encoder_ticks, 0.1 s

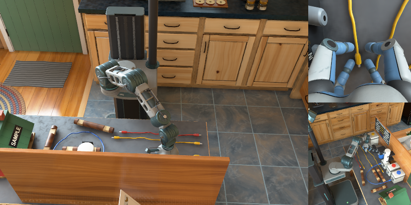R joints 25 -64 57 69 0 54 -104, 596 245 19, 1 0 -100, -80 60 -1, 42, tips 0 -30 157, 30 0 157, 0 30 157, -31 0 157. Torso joints 591. Base. Camera 1458 169 1401, -68 0 -73, -1 100 1
2327,1321,2694,2828,2051,2664,867,42,0,-30,157,30,0,157,0,30,157,-31,0,157,591,0,0,2048

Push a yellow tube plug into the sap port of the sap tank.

2335,1310,2691,2835,2065,2650,842,41,0,-31,157,30,0,157,0,30,157,-31,0,157,591,0,0,2048
